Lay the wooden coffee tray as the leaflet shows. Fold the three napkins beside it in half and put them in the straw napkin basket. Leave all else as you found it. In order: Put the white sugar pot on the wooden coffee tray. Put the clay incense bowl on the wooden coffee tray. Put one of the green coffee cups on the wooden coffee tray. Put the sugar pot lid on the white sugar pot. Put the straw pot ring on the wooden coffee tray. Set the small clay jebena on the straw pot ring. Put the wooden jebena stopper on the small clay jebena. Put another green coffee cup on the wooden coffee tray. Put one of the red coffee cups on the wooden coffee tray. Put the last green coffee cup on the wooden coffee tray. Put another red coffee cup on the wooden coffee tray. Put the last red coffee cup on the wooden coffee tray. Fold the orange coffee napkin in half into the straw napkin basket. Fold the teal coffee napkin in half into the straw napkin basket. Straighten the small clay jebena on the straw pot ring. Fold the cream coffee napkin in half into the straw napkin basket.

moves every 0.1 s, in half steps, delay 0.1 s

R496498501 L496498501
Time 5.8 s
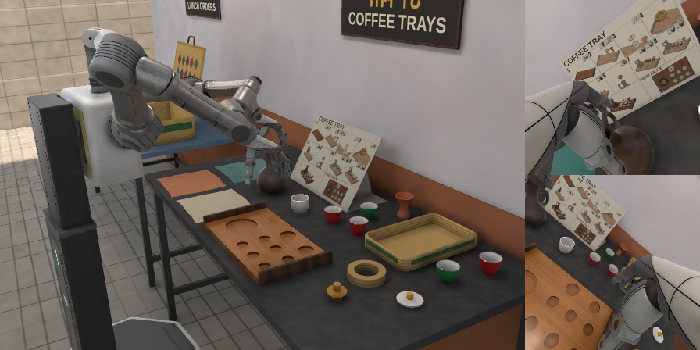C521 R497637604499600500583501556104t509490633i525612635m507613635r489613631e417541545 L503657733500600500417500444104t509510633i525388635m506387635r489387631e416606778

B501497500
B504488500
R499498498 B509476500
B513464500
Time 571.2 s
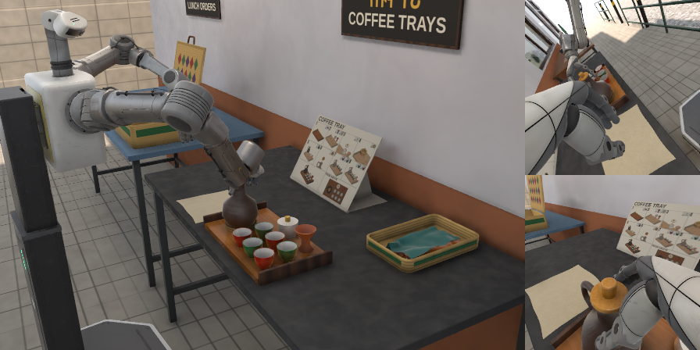C521 R475664656453582533557500582078t511502634i526597636m507597636r489544570e453572556 L418641727500600500457500590028t515471634i525427635m507427635r489427631e347565803

Rt500502500
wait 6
R504484494 L496502499
R513470489 L496508499
R523452482 L495514497
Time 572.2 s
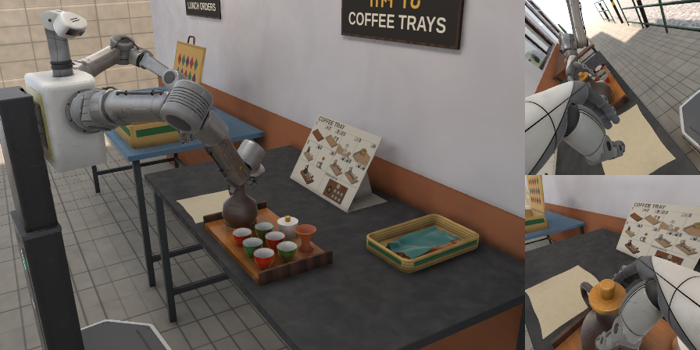C521 R476662655453582533557500582078t511504634i526598636m507597636r489543571e452571556 L418642727500600500457500590028t515471634i525427635m507427635r489427631e347565803

R530438477 L497516497
R537428479499498498500 L497520497
R538424487497494497500 L497522497
R527438523496486493500 L497524497
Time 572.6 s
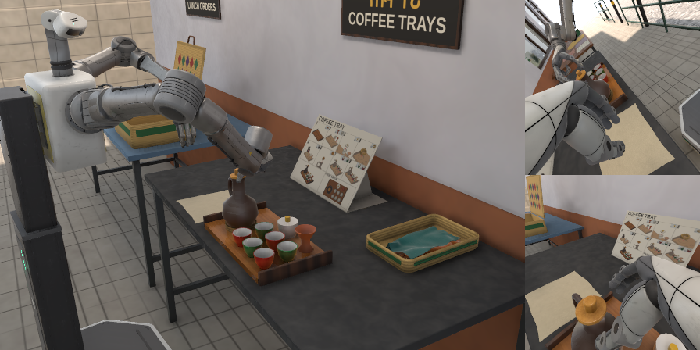C521 R483649651454583532556499583078t511504634i526598636m507597636r489543571e449564554 L418646726500600500457500590028t515471634i525427635m507427635r489427631e349567803

R515456556494476487500 L497524497
R506472576492472484500 L497524497
R502476582492472484500 L497524497499498498500
R500476580492472484500 L495524497
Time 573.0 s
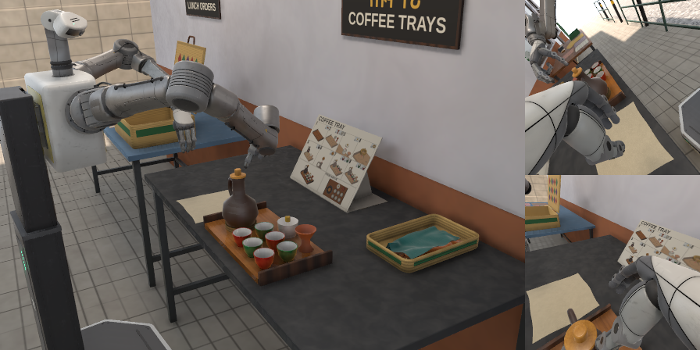C521 R487641662457588521542499591078t511504634i526598636m507597636r489543571e454560562 L418651725500600500457500590028t515471634i525427635m507427635r489427631e350570803

R497478579494472483500 L494522496
R491486581496472482500 L494522496
R481494582496472482500 L496522495
R472504585498472482500e532490584 L496524495
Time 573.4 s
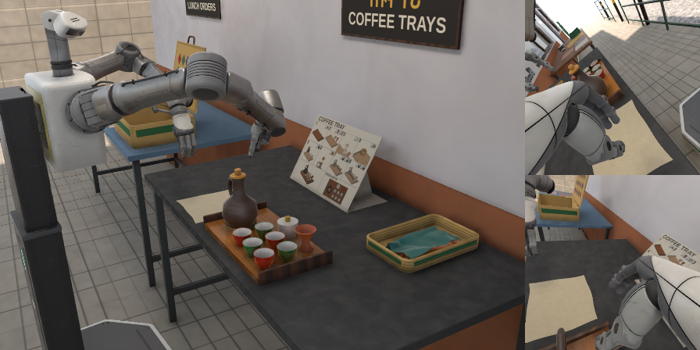C521 R487638678465593509522499598078t511504634i526598636m507597636r489543571e463557577 L417656724500600500456500590028t515471634i525427635m507427635r489427631e352573803

R462512587500472481500 L497524497
R455520585501474483500 L497524497
R451524582501474483500 L496522495
R451524582502474482500 L496522495
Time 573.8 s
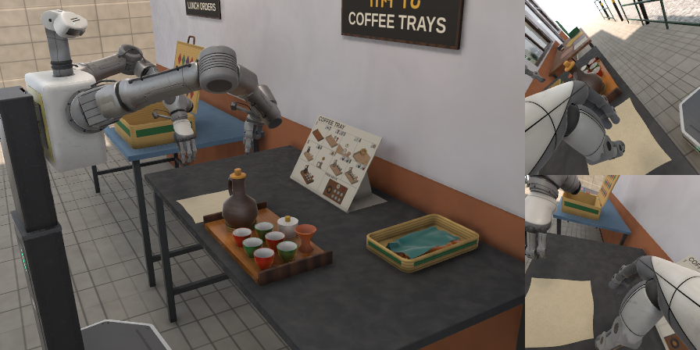C521 R479642696476597502502499600078t511504634i526598636m507597636r489543571e469556594 L417662724500600500456500590028t515471634i525427635m507427635r489427631e353576802

R451524582502474482500 L496524495
R450526582503474484500 L496524495
R449526580503474484500 L496522495
R451530580503476484500 L496522495497498499500
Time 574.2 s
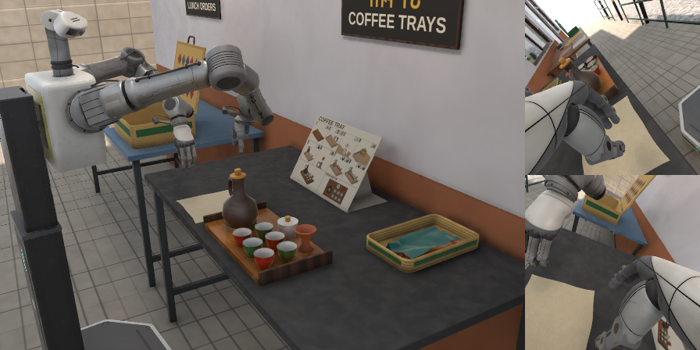C521 R470648713488599500482498598078t511504634i526598636m507597636r489543571e472557611 L417667723500600500457500590028t515471634i525427635m507427635r489427631e355579802

R452534577503476484500 L496524495
R457546572502478487500 L496524495
R462558563503480489500 L498524494
R470572550503484495500 L498522494
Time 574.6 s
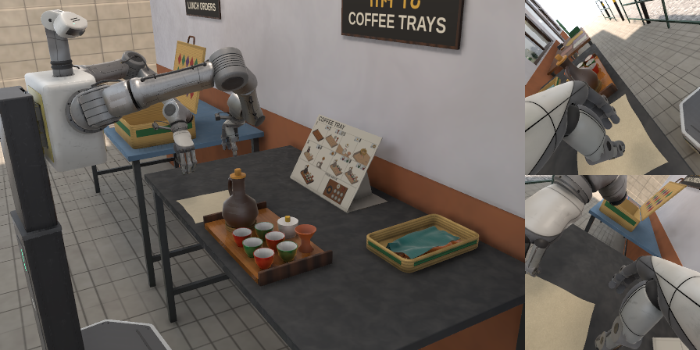C521 R461657729498600499465500594078t511504634i526598636m507597636r489543571e473562630 L417672722501600498456502590028t515471634i525427635m507427635r489427631e356583801

R477580537503488497500 L498522494
R484574528504492499500 L498520494
R486560522502494499500 L498516494
R490546514 L496510495
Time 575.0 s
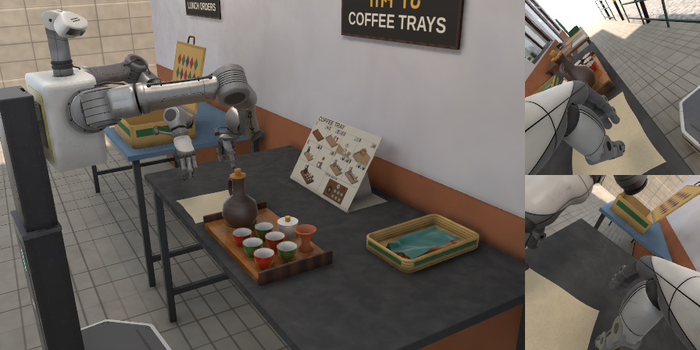C521 R457673738500600501457499590078t511504634i526598636m507597636r489543571e473575642 L417677721500600498456502590028t515471634i525427635m507427635r489427631e357586801

R491532510502498499500 L497506497
R496516506502498499500 L497504497
R498504501
hold
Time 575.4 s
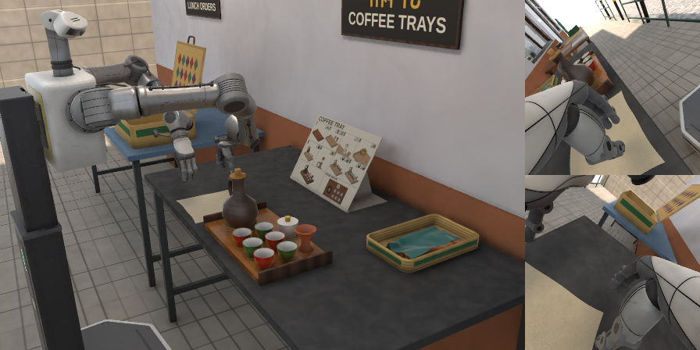C521 R456679740500600501456499590078t511504634i526598636m507597636r489543571e472583645 L417679721501600498456502590028t515471634i525427635m507427635r489427631e358587800

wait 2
L499498498
R501498496
hold
L499498496
hold
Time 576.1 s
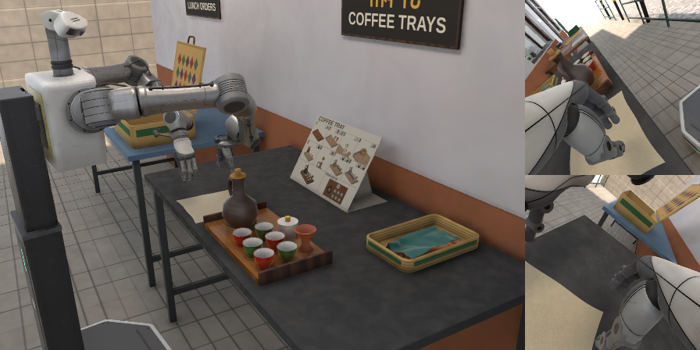C521 R456679740500600501456499590078t511504634i526598636m507597636r489543571e472583644 L417679721501600498456502590028t515471634i525427635m507427635r489427631e358587800

hold
hold
Lt499504501i501495501m500498500r500501500
Lt497516502i501482503m500488502r499513492
Lt495529501i501469501m500474502r499525474
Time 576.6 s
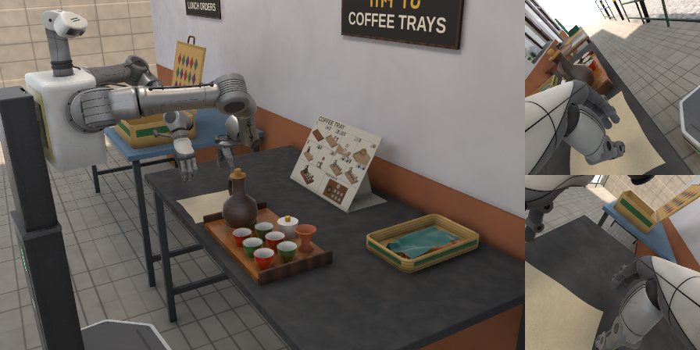C521 R456679740500600501456499590078t511504634i526598636m507597636r489543571e472583644 L417679721501600498456502590032t515473635i525424636m507426635r489428631e358587800

Lt495533498i500469498m500467500r500528453
Lt496524497m500473498r500514454
Li500490498r501504471
Lr501499488
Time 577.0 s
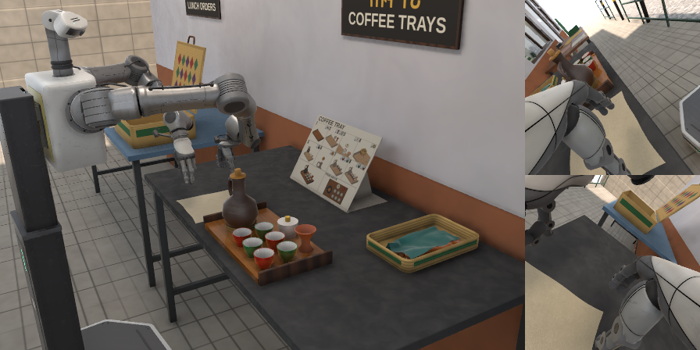C521 R456679740500600501456499590078t511504634i526598636m507597636r489543571e472583644 L417679721501600498456502590101t509508634i526390635m507391636r488457580e358587800

Lr501500494
hold
Re498496507
Re495478516
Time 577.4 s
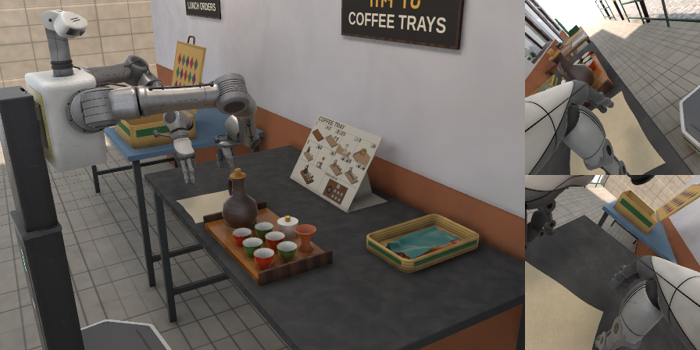C521 R456679740500600501456499590078t511504634i526598636m507597636r489543571e472583644 L417679721501600498456502590104t509510633i526387635m507388635r489456572e358587800

R497496499e491474524
Re491476524
Re492480520
Re492480520
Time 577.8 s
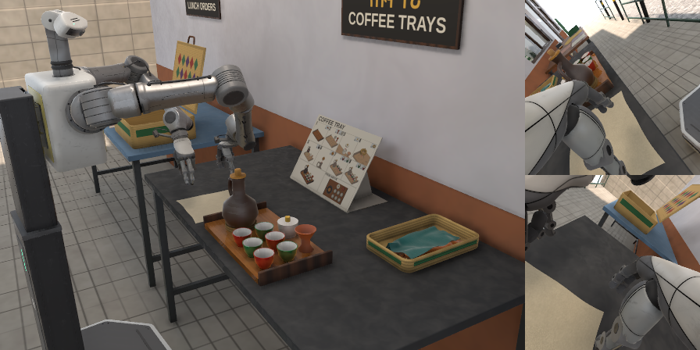C521 R456678740499600501456499590078t511504634i526598636m507597636r489543571e471577648 L417679721501600498456502590104t509510633i526388635m507388635r490456572e358587800

Re491480518
hold
Re495492510
hold
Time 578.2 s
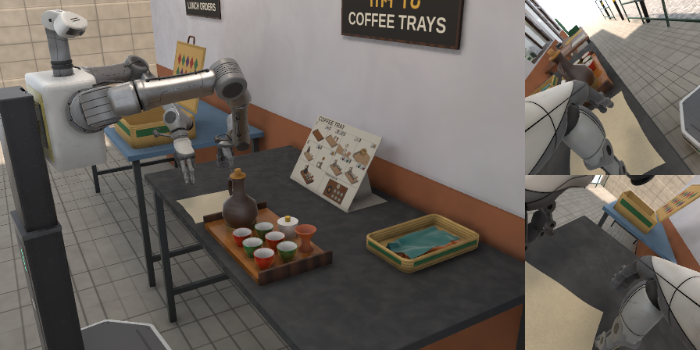C521 R456678740500600501456499590078t511504634i526598636m507597636r489543571e470573650 L417679721501600498456502590104t509510633i526388635m507388635r490456572e358587800

L499498498
hold
Rt500499500i500501500 Lt500498501i500501500
R499502496t500502500i500498500m500496500 L497502499t501494501i500504501m500504500
R499508496t501503500i500497500m500495500 L497508497t501491501i500507501m500507500
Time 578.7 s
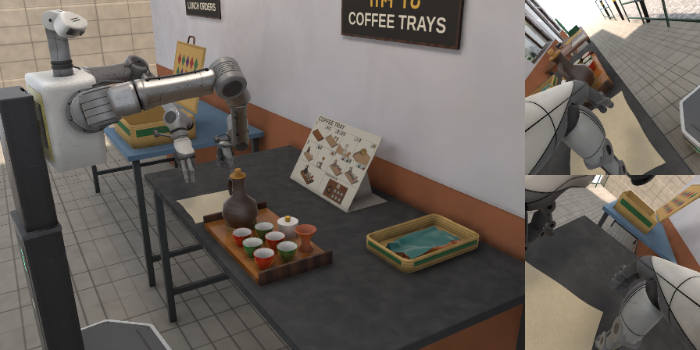C521 R456678740500600501456499590078t511504634i526598636m507597636r489543571e469572651 L417679721501600498456502590104t509509633i526389635m507388635r490456572e358587800

R499514496 L499514496t502490500i500510500m500510500
R499520498t501503500i500497500m500496500 L499518496t501493500i500511500m500511500
R499524498t501503500i500497500 L499524498i500509500m500511500
R499526496t501504500i500497500 L499528498t500498499i500509500m500511500
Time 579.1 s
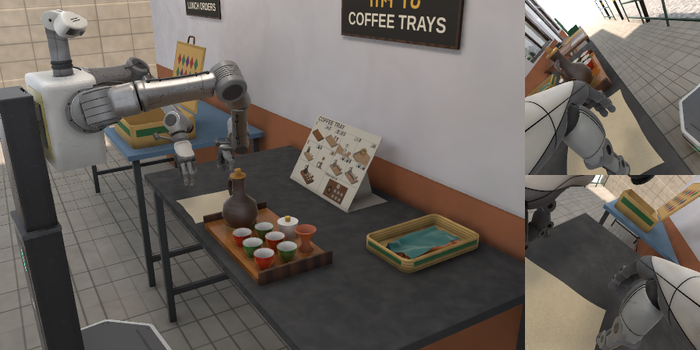C521 R456682739500600501456499590070t511507634i526594636m507592636r489543571e469574651 L417682720501600498456502590081t511498635i526401636m507400635r490456572e359589800

R501528496t501504500i500497500 L499528498t501494500i500503500m500505500
R501528496t500507500i499497500m500496499 L499528496t501491500i500503500m500505500
R499528496t500499500i500501500m500500499 L499528496t500498500i500499500m500501500
R499528496t500499500i500499500 L501528496t500489500i500508500m500509499r500500498
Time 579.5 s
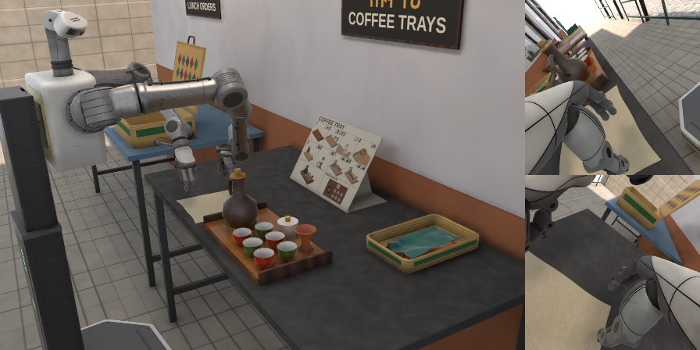C521 R456689739499600501456499590061t512513634i526591636m507589635r489543571e470580651 L417689720501600498456502590068t512491634i526407636m507408635r490456572e359594799

R499530496503500501500t500498500m500502500 L499528496t500500499i500500499m500501500r499500500
R499530496 L499528496t500498500i500502500
R501528496 L499528496i500499500r500500501
R499526498 L499528496
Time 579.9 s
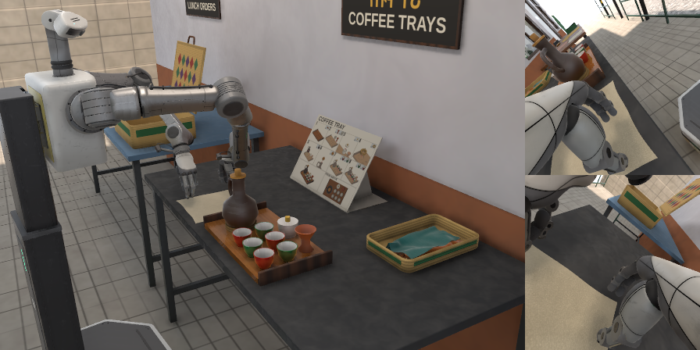C521 R456695739499600502456498590063t512511634i526590636m507590635r489543571e470587651 L417695720500600498456502590063t512489634i526409635m507411635r489456571e360599798

R499526498 L499526498t500499500
R499522498 L499522498
R497516497 L497516499
R497510499 L497510499
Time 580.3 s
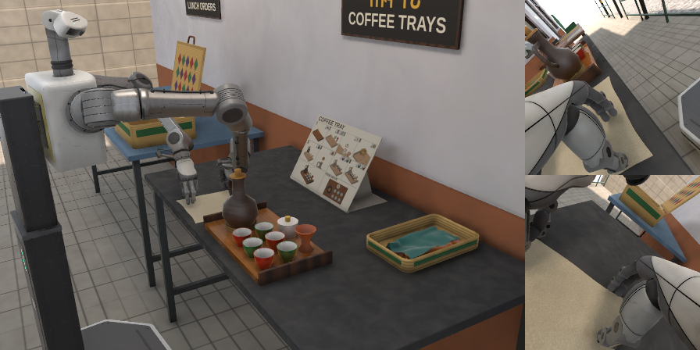C521 R457701738499600502456498590063t512511634i526590636m507590635r489543571e470592651 L417700720501600498456502590062t512488634i526410636m507410635r489456571e360604797

R497504499
hold
L499500498
hold
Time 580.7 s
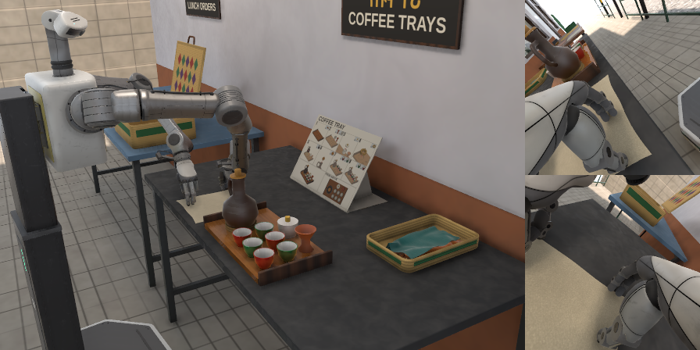C521 R456702739499600502456498590063t512511634i526590636m507590635r489543571e470594651 L417702720501600498456502590062t512488634i526410636m507410635r489456571e360605797

R499500498
hold
L497500497
R497500499
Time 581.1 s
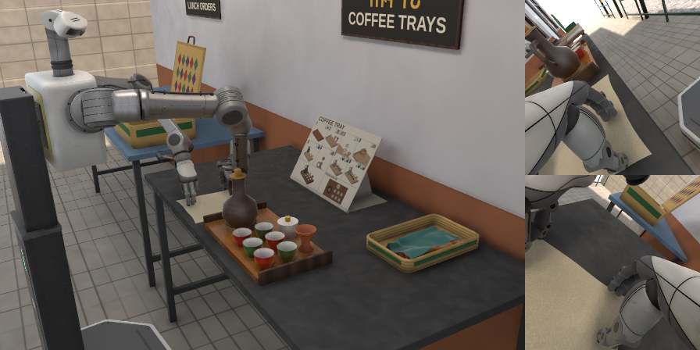C521 R457702739499600502456498590063t512511634i526590636m507590635r489543571e470594651 L417702720501600498456502590062t512488634i526410636m507410635r489456571e360606797

L497502499
R499500498
R499500498 L499502498
L499502498
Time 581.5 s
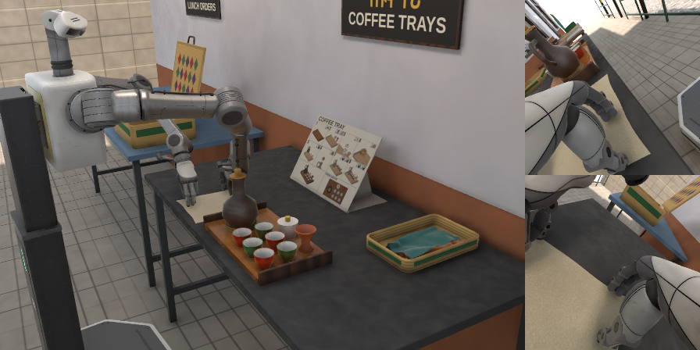C521 R457702739499600502456498590063t512511634i526590636m507590635r489543571e469594651 L417702720501600498456502590062t512488634i526410636m507410635r489456571e360606797

R497500499 L499502498
R497502499 L499502498
L499504498
hold
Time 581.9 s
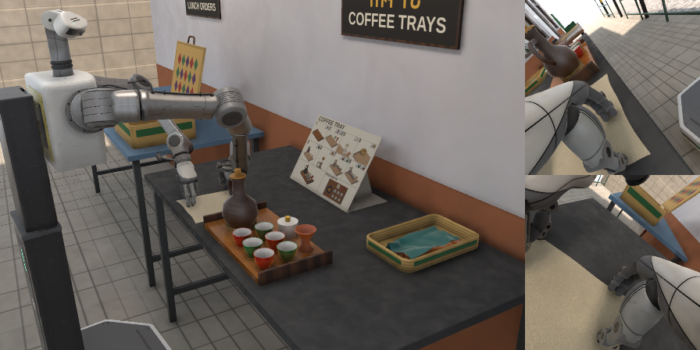C521 R456703739499600502456498590063t512511634i526590636m507590635r489543571e469595651 L417703720501600499456501590063t512489634i525410636m507410635r489456571e360606797

R499498498
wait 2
R501498497 L497500499502500499500
R503498497497500499500 L497498499
R503498495 L500498494503498501500
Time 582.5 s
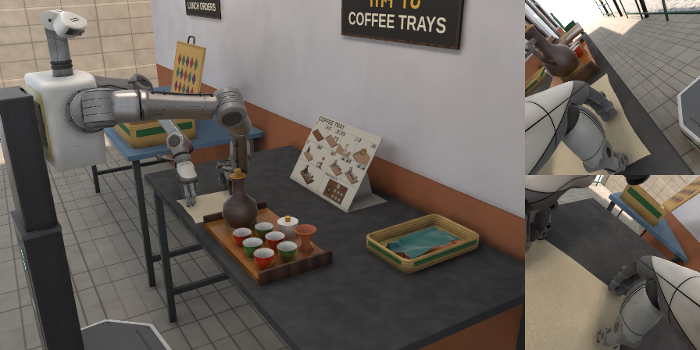C521 R456703738499600502456498590063t512511634i526590636m507590635r489543571e469595651 L417703720501600499456501590062t512488634i526410636m507410635r489456571e361605796

R501498496 L501498491
L501500491
R499500496 L500502494
hold
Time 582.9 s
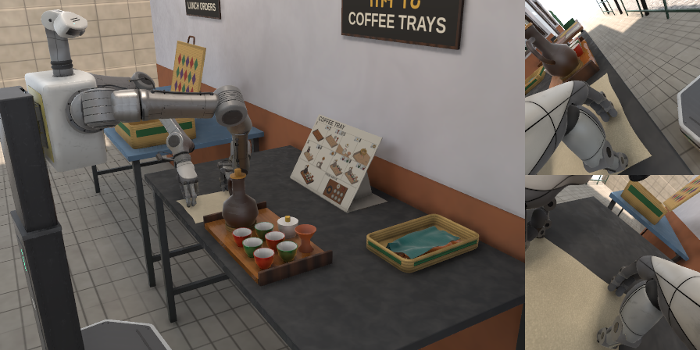C521 R457703738499600501456499590063t512511634i526590636m507590635r489543571e469594651 L418703719500600500455500589061t512488634i525412636m507410635r489456571e363604795

Li500497500m500499500
hold
L499502496i500496499
Rt500501500i500500499
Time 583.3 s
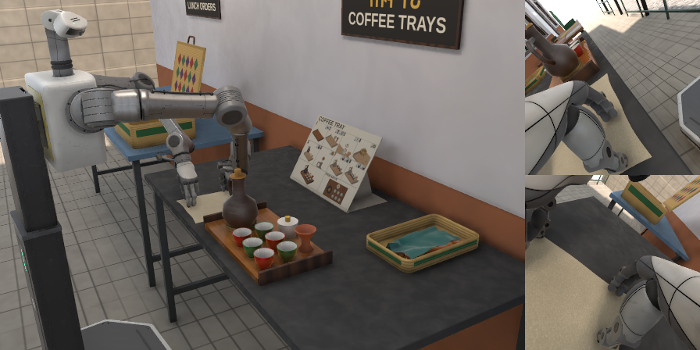C521 R457703738499600501456499590063t512511634i526590636m507590635r489543571e469594651 L418703719500600500455500589061t512488634i525412635m507411635r489456571e363604795

Li501495500m500498501
R497500499 L499502498
R497502499 Li500500501
L497504499i500501501m500497501
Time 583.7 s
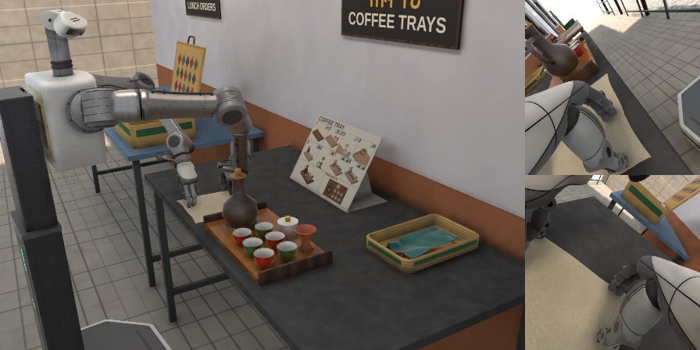C521 R457703738500600501456499590063t512511634i526590635m507590635r489543571e469594651 L418703719500600500455500589063t512489634i526408635m507411635r489456571e363604795

Ri500500501 Li500502501m500496501
Li500502500
L499504498
hold
L497502499i500502500m500496501
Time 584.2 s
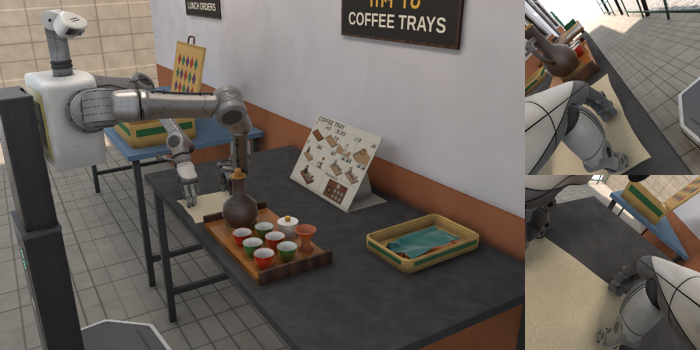C521 R457703738500600501456499590063t512511634i526590636m507590635r489543571e469594651 L418703719500600500455500589062t512488634i526409636m507411635r489456571e363605795

L497502499m500495501
Rt500502499
Li499503500
Ri500500499
Rt500499500i500501499 Lm500495501
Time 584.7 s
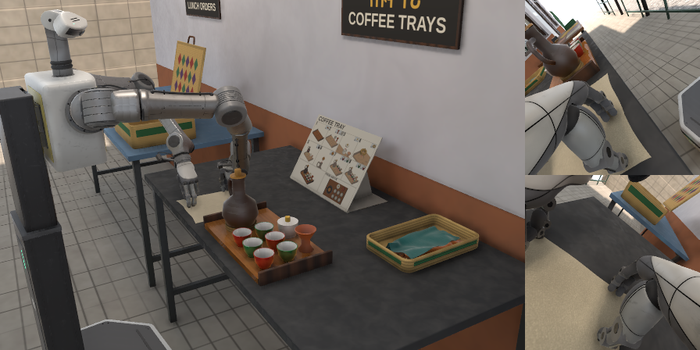C521 R457703738499600501456499590061t512513633i526590636m507590635r489543571e469594651 L418703719500600500455500589062t512488634i526409636m507411635r489456571e363604795

R499502498t501508501i499493500m500493500
Rt503516501i500488501m500488501 Lm501494501
Rt503518501i500488501m500488501
Rt505529498i500488500m500487500 Lm501494500
Rt506533494
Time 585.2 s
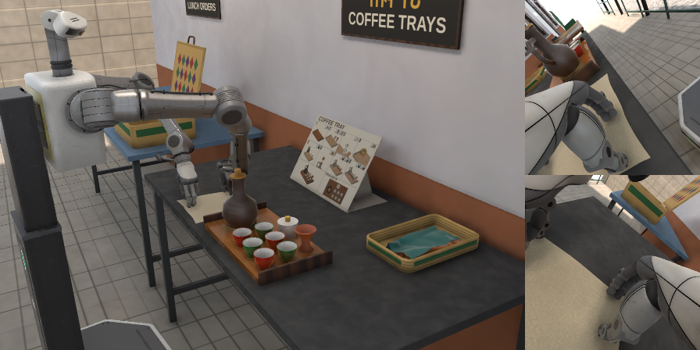C521 R457703738500600501456499590044t514521635i525580636m507582636r489543571e469594652 L418703719500600500455500589062t512488634i525410636m507410635r489456571e363604795

Rt506535491 Li500502499m500495500
Rt503513496
Rt498487503 Li501502500
Rt496477506 Lm500498501
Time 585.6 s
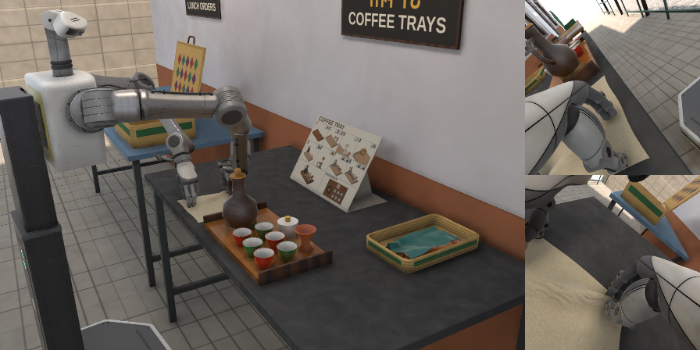C521 R457703738499600501456499590002t520555628i525572635m507573635r489543571e469594652 L418703719500600500455500589062t512488634i525411635m507407635r489456571e363604795

Rt496480504 Li500499501m499499501
Lt500501500
Li500498500m499500501
hold
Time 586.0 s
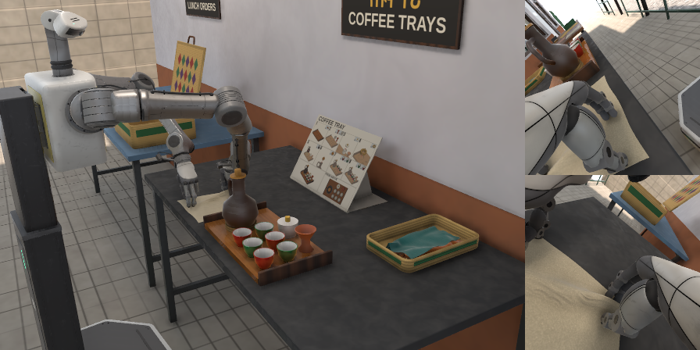C521 R457703738499600501456498590024t516532634i525572635m507573635r489543571e469594651 L418703719500600500455500589062t512488634i525412635m507407635r489456571e363604795

Lt501493500i500507500m499507500
Lt503483500i500513501m500513501
Li500513500
Lt502489500i500512500m500514500
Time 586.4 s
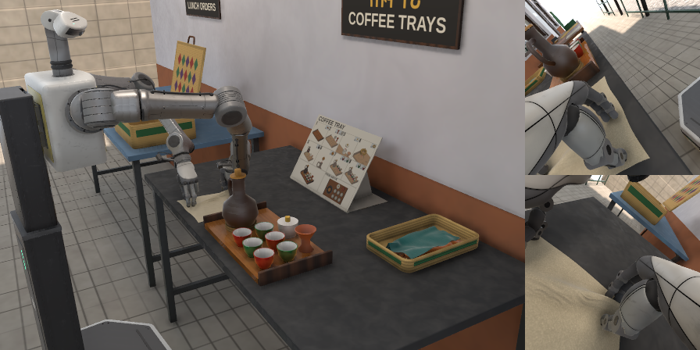C521 R457703738499600501456498590025t515531634i525572635m507573635r489543571e469594651 L418703718500600500455500589047t514478634i525417636m507413636r489456571e363604795

Lm499514499
hold
hold
Lm500507499
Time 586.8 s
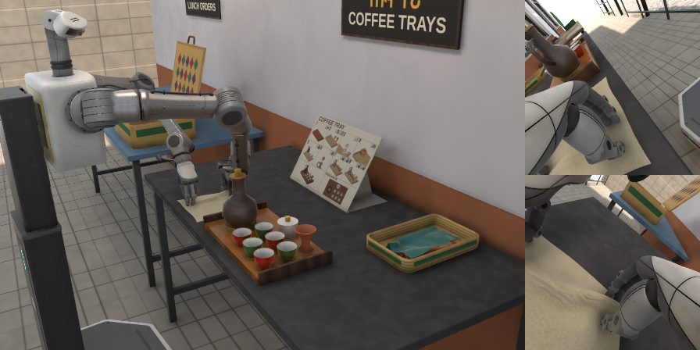C521 R457703738499600501456498590026t515531634i525572635m507573635r489543571e469594651 L418703718500600500455500589030t515471634i525427636m506422636r489456571e363604795

hold
hold
hold
L498498501
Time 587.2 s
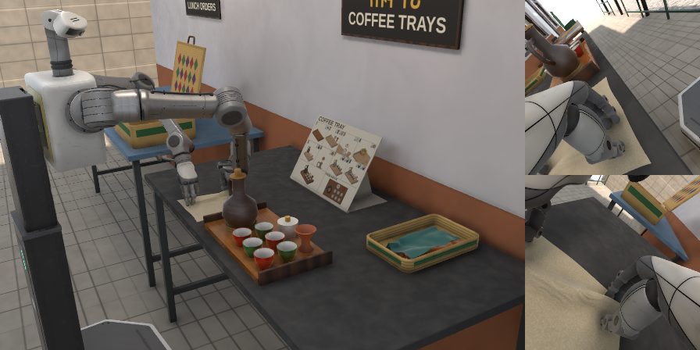C521 R457703738499600501456498590026t515531634i525572635m507573635r489543571e469594651 L418703718500600500455500589028t515471634i525426636m506427636r489456571e363604795

L498494501
hold
hold
hold
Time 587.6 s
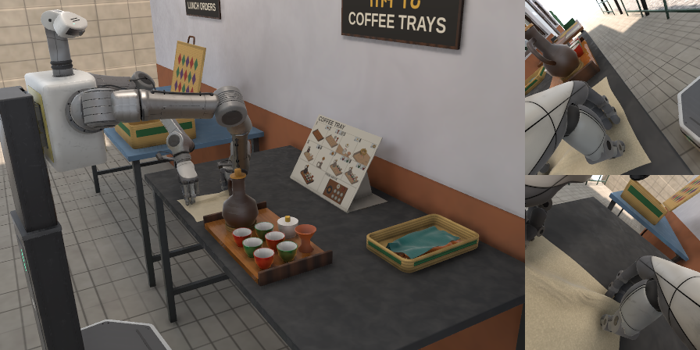C521 R457703738499600501456499590026t515531634i525572635m507573635r489543571e469594651 L418702719500600500455500589027t515471634i525427636m506428636r489456571e363603795

L497494499497502499500t499503500i500497500m500497500
L496490501495502497500t499507500i500494500m500493500
L497492499t498510500i500491500m500490500
Lt498511500i500490500m500489500
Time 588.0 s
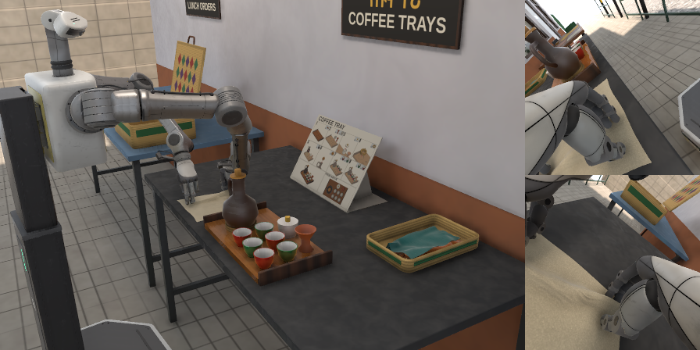C521 R457703738499600501456498590026t515531634i525572635m507573635r489543571e469594651 L418701719501600498456502590036t514475634i525423636m506423636r489456571e361605796

L500500494t498511500i500489500m500489500
L501502496
hold
L499502498
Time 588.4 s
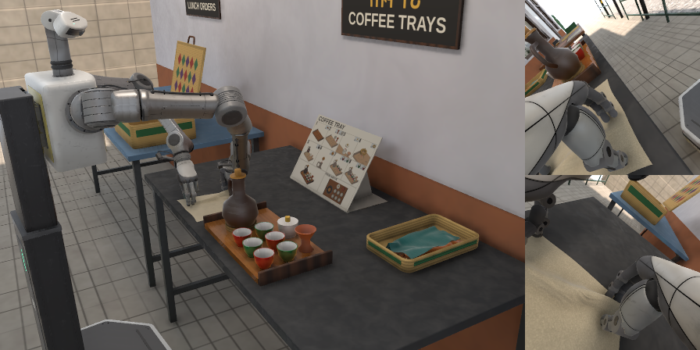C521 R457703738499600501456498590026t515531634i525572635m507573635r489543571e469594651 L418701718501600498456502590060t512487634i525411636m506411636r489456571e361605796

L497502499
L497502499
hold
L499500498
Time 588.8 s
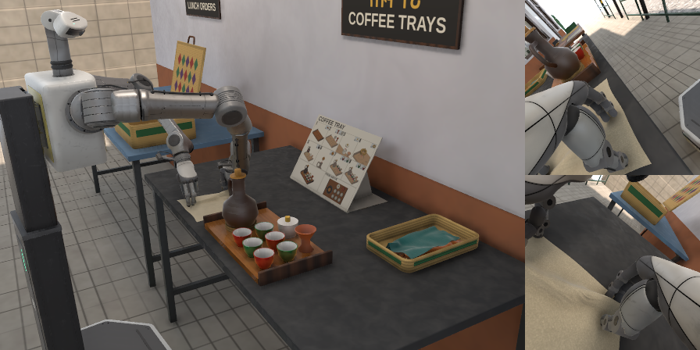C521 R457703738499600501456499590026t515530634i525572635m507573635r489543571e469594651 L418702718501600498456502590061t512488634i525411636m506411636r489456571e361606796

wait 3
L499502498
L499504498
L499506498
L499506498
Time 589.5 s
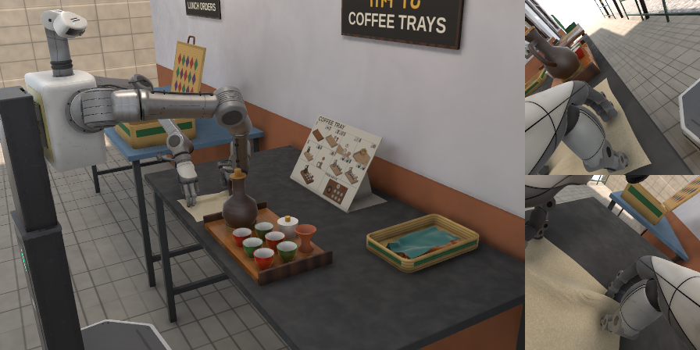C521 R457703738499600501456499590026t515530634i525572635m507573635r489543571e469594651 L418703718501600498456502590061t512488634i525411636m506411636r489456571e361606796

L497508499
hold
hold
L497506499t500500499
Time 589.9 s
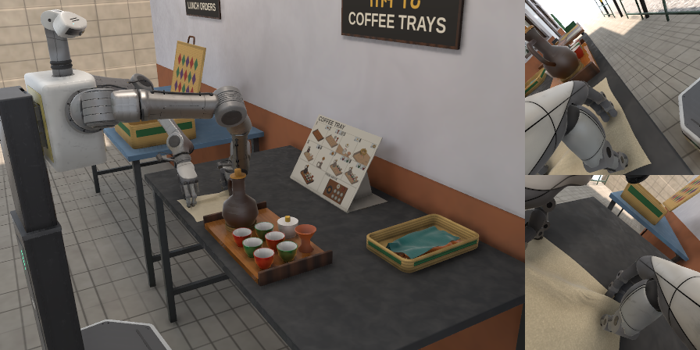C521 R457703738499600501456498590026t515531634i525572635m507573635r489543571e469594651 L418703718501600499456501590061t512488634i525411636m507411636r489456571e362606796

Li500499499
hold
L497504499
hold
Lt500499501m501499500
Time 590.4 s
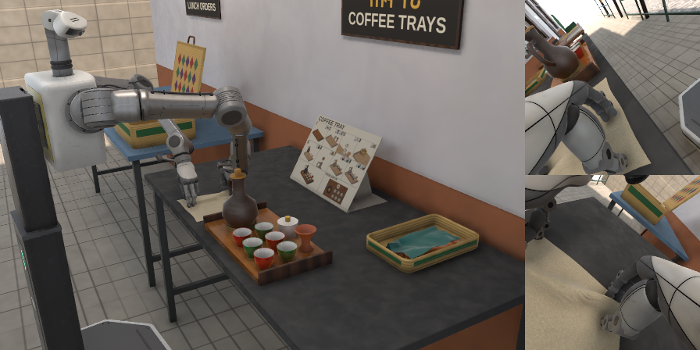C521 R457703738499600501456498590026t515530634i525572635m507573635r489543571e469594651 L418703718501600498456502590062t512489633i525410635m506411635r489456571e361606796

hold
hold
Lt502488500i499505500m499504500
Lt504477500
hold
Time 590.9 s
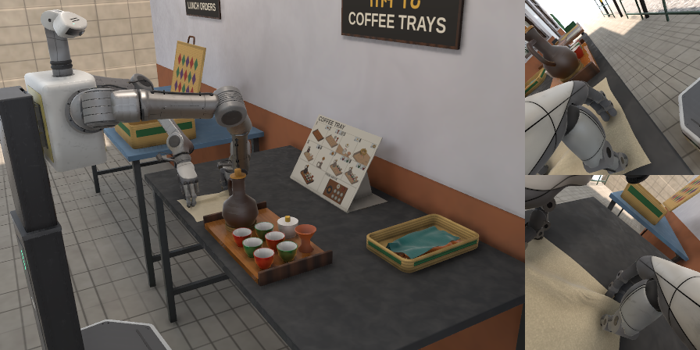C521 R457703738499600501456498590026t515530634i525572635m507573635r489543571e469594651 L418703718501600499456501590061t512488634i525411635m507410635r489456571e362606796

hold
hold
hold
hold
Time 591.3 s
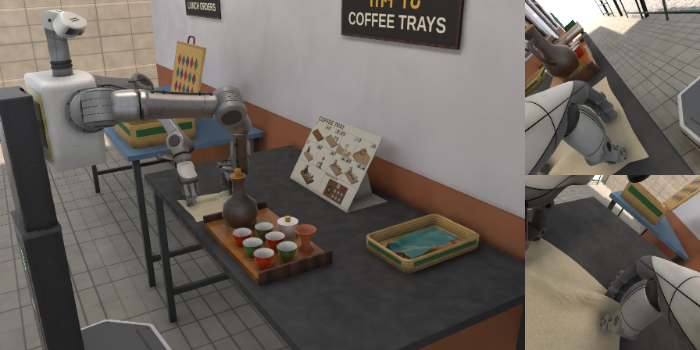C521 R457703738499600501456499590026t515530634i525571635m507572635r489543571e469594651 L418703719500600499456501590049t514479636i524415635m506414635r489456571e362605796

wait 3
L499506492499502498500
L499506492500502500500
hold
hold
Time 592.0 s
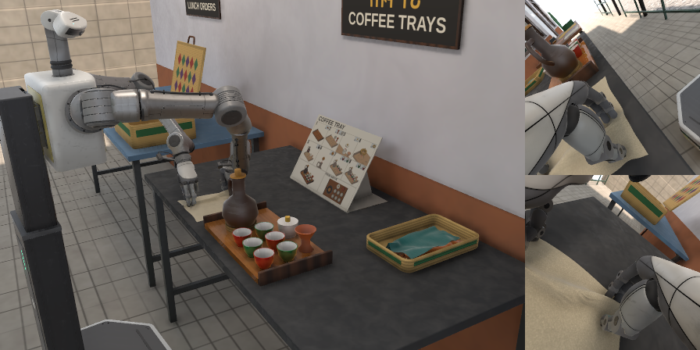C521 R457703738499600501456499590026t515530634i525572635m507572635r489543571e469594651 L418703719500600501456500590045t514476636i524415635m506414635r489456571e363604795

hold
L498506494
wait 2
Li501512500m500513500
hold
Li500511500m500511500
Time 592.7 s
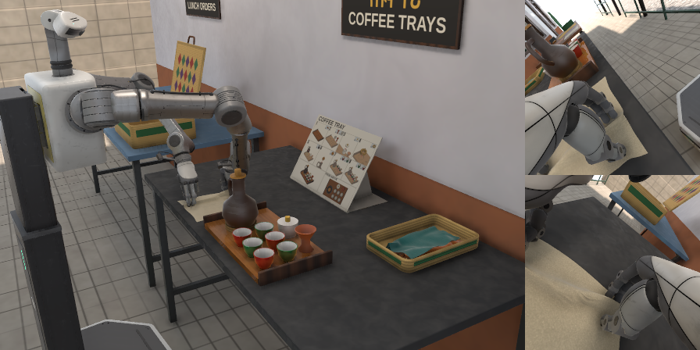C521 R457703738499600501456499590026t515530634i525572635m507572635r489543571e469594651 L418703719500600500456500590043t514476635i525417635m506416635r489456571e363604795

hold
hold
hold
hold
hold
